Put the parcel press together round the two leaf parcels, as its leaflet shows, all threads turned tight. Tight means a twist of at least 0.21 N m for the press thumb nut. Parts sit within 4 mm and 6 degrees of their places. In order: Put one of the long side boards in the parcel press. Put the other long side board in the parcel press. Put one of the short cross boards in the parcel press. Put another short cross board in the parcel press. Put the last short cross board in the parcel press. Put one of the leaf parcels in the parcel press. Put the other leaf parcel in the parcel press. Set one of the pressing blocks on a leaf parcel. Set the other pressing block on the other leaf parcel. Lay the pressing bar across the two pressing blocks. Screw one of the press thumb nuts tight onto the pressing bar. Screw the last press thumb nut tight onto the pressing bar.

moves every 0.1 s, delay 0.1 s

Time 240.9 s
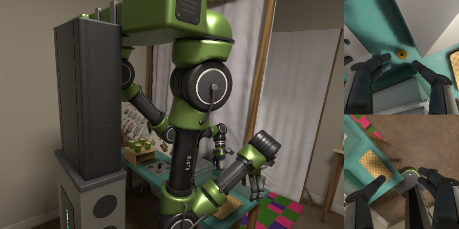C512 R583603418513599509511508401069t500456645i512543647m488542647e510597370 L579637516500600504509504400043t500530645i512470646m488470646e503573488

hold
L499508499500501500500
L499517499
L499525499
L499527500
L499525499
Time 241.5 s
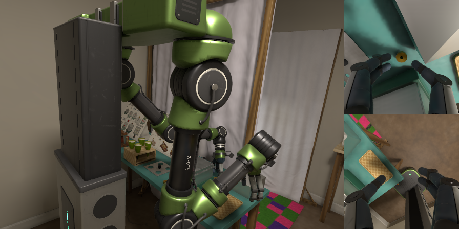C512 R583603418513599509511508401069t500456645i512543647m488542647e510597370 L579644515499600503508504400043t500530645i512470646m488470646e504571489

L499520499
L499512499
hold
hold
hold
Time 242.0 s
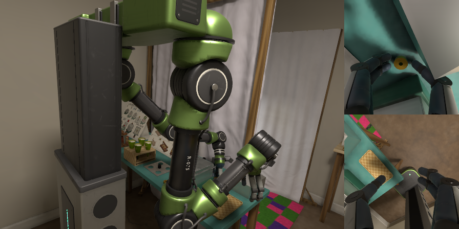C512 R583603418513599509511508401069t500456645i512543647m488542647e510597370 L579649515500600504508504400043t500530645i512470646m488470646e505570490

Lt500501500
Lt500501501
Lt500493500i500508500m500508500
Lt500489500i500512500m500511500
Lt500488500i500512500m500511500
Lt500499500i500501500m500501500
Lt500492497i500506498m500506498
Lt500485493i500512495m500511496
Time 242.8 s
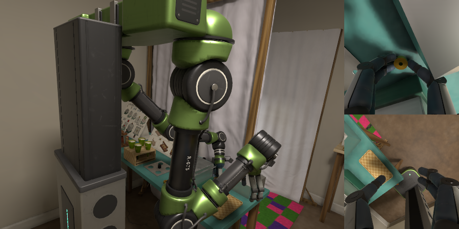C512 R583603418513599509511508401069t500456645i512543647m488542647e510597370 L579649515500600503508503400025t500521645i512479647m488479646e505570490

Lt500477490i500518493m500518494
L499499500t500480492i500518494m500516495
Lt500482493
hold
hold
